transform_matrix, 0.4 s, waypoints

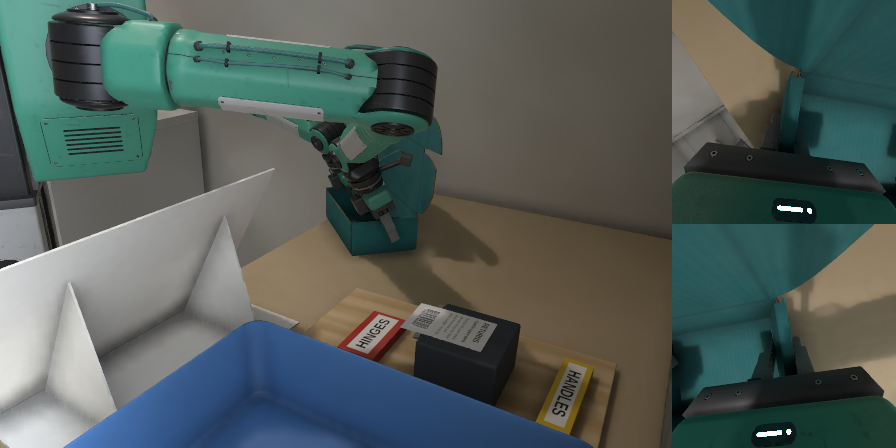R 600 -90 42, 43 -3 -90, -11 -99 -1, 26. L 626 126 20, 41 -4 -91, -11 -99 0, 13. Base. Camera 104 -1077 511, 32 87 -38, 94 -35 0
right matrix: 0.898 -0.107 0.426 0.600 -0.103 -0.994 -0.034 -0.090 0.428 -0.013 -0.904 0.042; gripper: 0.026
left matrix: 0.906 -0.109 0.410 0.626 -0.101 -0.994 -0.042 0.126 0.412 -0.003 -0.911 0.020; gripper: 0.013
base: 0.000 0.000 0.000

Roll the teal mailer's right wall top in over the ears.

right matrix: 0.900 -0.109 0.422 0.599 -0.098 -0.994 -0.047 -0.101 0.424 0.001 -0.905 0.022; gripper: 0.008
left matrix: 0.901 -0.105 0.420 0.628 -0.101 -0.994 -0.032 0.128 0.421 -0.014 -0.907 0.019; gripper: 0.009
